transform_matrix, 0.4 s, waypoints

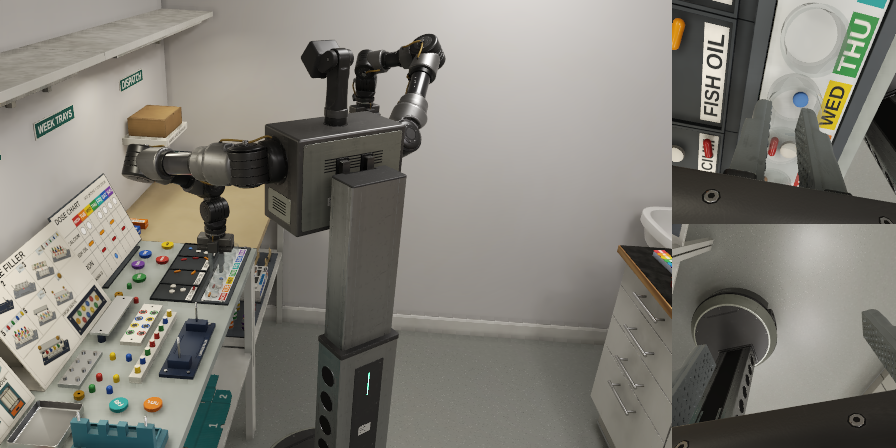R 484 -446 1287, 0 0 -100, 0 -100 0, 110. L 383 213 950, 0 0 -100, -63 -78 0, 20. Base. Camera -1284 973 1932, 73 -55 -41, -58 -81 5
right matrix: 1.000 -0.001 0.000 0.484 -0.001 -1.000 0.000 -0.446 0.000 0.000 -1.000 1.287; gripper: 0.110
left matrix: 0.778 -0.629 -0.003 0.383 -0.629 -0.778 0.000 0.213 -0.002 0.002 -1.000 0.950; gripper: 0.020
base: 0.000 0.000 0.000

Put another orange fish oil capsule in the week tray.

left matrix: 0.498 -0.867 0.003 0.458 -0.867 -0.498 0.003 0.272 -0.001 -0.004 -1.000 0.950; gripper: 0.023
